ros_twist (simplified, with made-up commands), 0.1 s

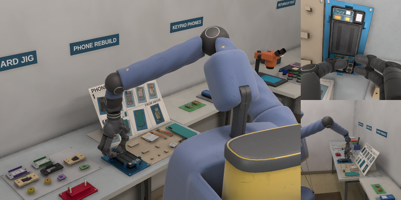R 731 149 34, 0 0 -100, -46 89 0, 17, tips 0 -21 159, 15 18 160, -15 18 160. Base. Camera -699 555 935, 85 -34 -40, -37 -93 1

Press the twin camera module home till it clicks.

twist: {linear: {x: 0.009, y: 0.027, z: 0.016}, angular: {x: 0.05, y: 0.01, z: -0.04}}
gripper: {position: 0.017}
thumb: {thumb_x: 0.000, thumb_y: 0.000, thumb_z: 0.000}
index: {index_x: 0.000, index_y: 0.000, index_z: 0.000}
middle: {middle_x: 0.000, middle_y: 0.000, middle_z: 0.000}
cmd_vel: {linear: {x: 0.000, y: 0.000}, angular: {z: 0.00}}
